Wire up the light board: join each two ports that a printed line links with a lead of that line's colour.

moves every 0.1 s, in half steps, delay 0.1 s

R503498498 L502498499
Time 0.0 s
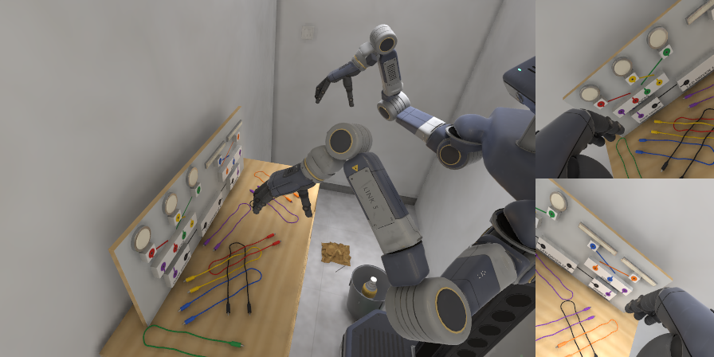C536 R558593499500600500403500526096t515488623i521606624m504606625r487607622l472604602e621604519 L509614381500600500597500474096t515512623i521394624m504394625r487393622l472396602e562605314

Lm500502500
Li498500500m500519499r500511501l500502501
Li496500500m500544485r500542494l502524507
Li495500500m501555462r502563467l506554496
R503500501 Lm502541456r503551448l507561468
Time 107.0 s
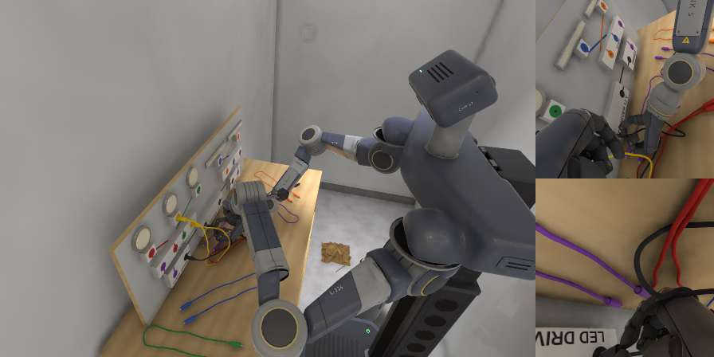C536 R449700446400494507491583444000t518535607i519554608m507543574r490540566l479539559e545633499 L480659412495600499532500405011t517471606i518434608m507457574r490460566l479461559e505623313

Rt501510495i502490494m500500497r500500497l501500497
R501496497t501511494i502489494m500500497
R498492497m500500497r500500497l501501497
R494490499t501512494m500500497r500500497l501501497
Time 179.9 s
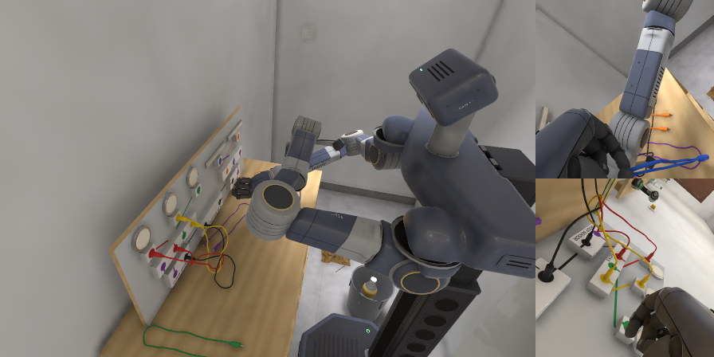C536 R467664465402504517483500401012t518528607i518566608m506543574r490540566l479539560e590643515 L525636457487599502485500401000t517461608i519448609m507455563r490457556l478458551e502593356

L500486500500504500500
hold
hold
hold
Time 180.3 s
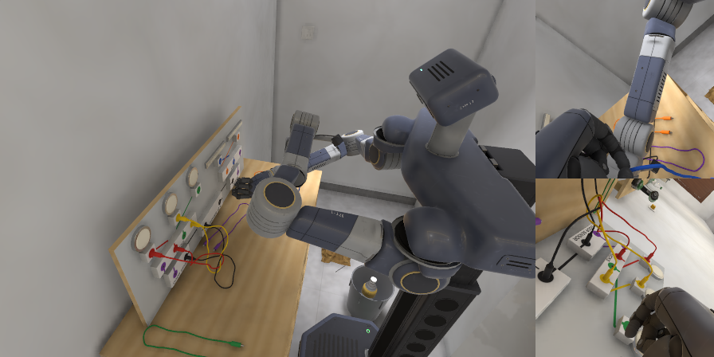C536 R468664465402504517483500401012t518528607i518566608m506543574r490540566l479539560e590643515 L525634457487599502483500402000t517461608i519448609m507455563r490457556l478458551e502592357

hold
hold
L502500496
hold
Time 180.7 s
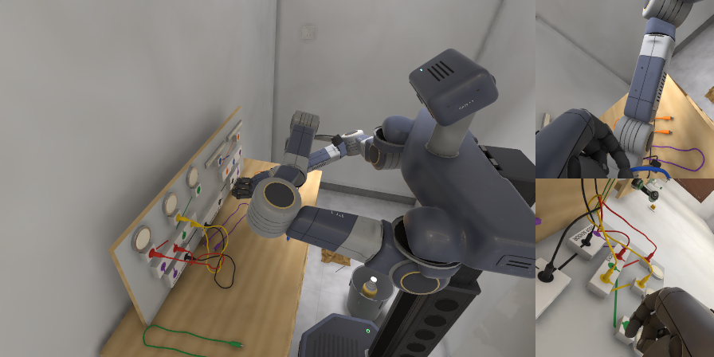C536 R468664465402504517483500401012t518528607i518566608m506543574r490540566l479539560e590643515 L525634457487599502483500402000t517461608i519448609m507455563r490457556l478458551e502592357

L501500497
hold
hold
hold
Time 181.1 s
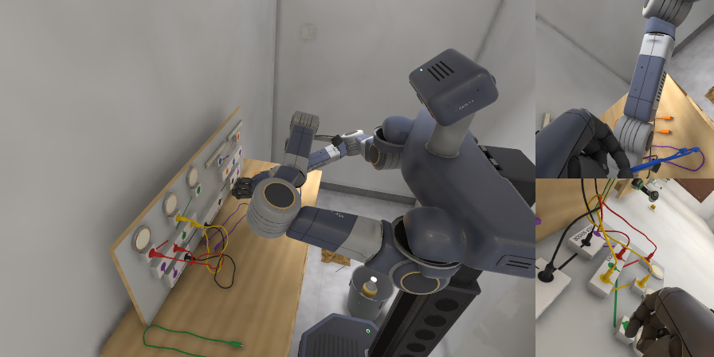C536 R468664465402504517483500401012t518528607i518566608m506543574r490540566l479539560e590643515 L524634457487599502483500401000t517461608i519448609m507455563r490457556l478458551e502592357

hold
hold
hold
hold
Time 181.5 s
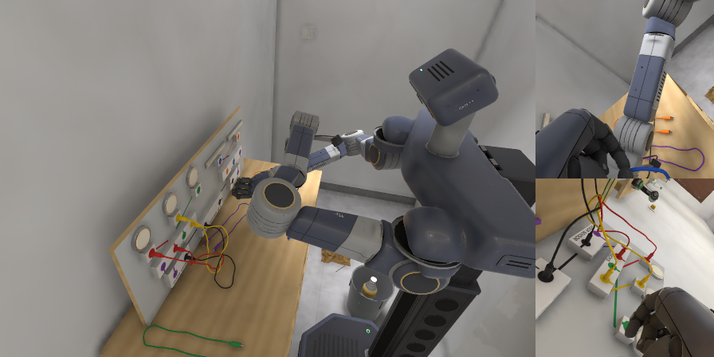C536 R468664465402504517483500401012t518528607i518566608m506543574r490540566l479539560e590643515 L524634457487599502483500401000t517461608i519448609m507455563r490457556l478458551e502592357

hold
hold
hold
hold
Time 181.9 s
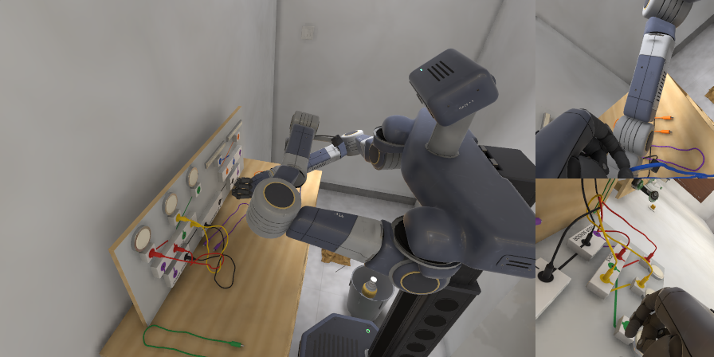C536 R468664465402504517483500401012t518528607i518566608m506543574r490540566l479539560e590643515 L524634457487599502483500401000t517461608i519448609m507455563r490457556l478458551e502592357

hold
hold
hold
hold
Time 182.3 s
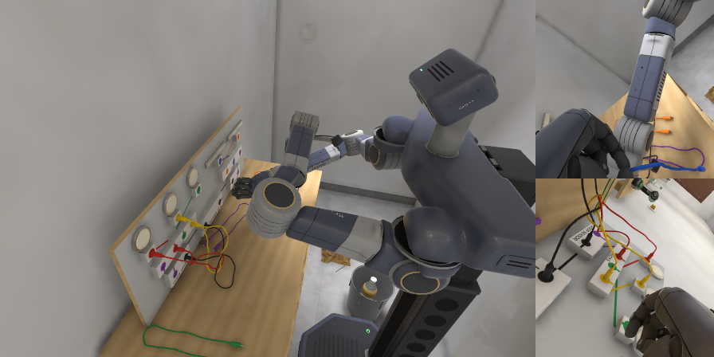C536 R468664465402504517483500401012t518528607i518566608m506543574r490540566l479539560e590643515 L524634457487599502483500401000t517461608i519448609m507455563r490457556l478458551e502592357

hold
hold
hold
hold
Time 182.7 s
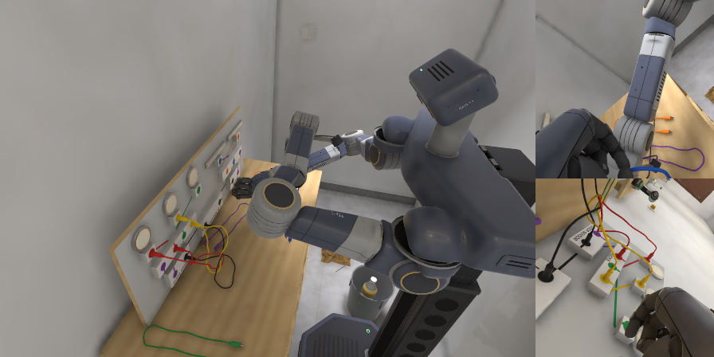C536 R468664465402504517483500401012t518528607i518566608m506543574r490540566l479539560e590643515 L524634457487599502483500401000t517461608i519448609m507455563r490457556l478458551e502592357

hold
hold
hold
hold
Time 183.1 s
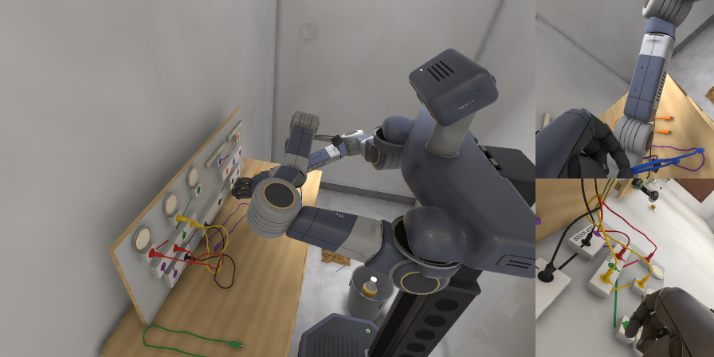C536 R468664465402504517483500401012t518528607i518566608m506543574r490540566l479539560e590643515 L524634457487599502483500401000t517461608i519448609m507455563r490457556l478458551e502592357

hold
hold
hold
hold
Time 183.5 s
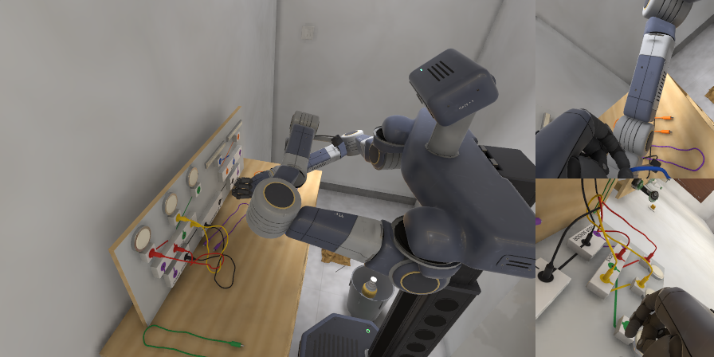C536 R468664465402504517483500401012t518528607i518566608m506543574r490540566l479539560e590643515 L524634457487599502483500401000t517461608i519448609m507455563r490457556l478458551e502592357

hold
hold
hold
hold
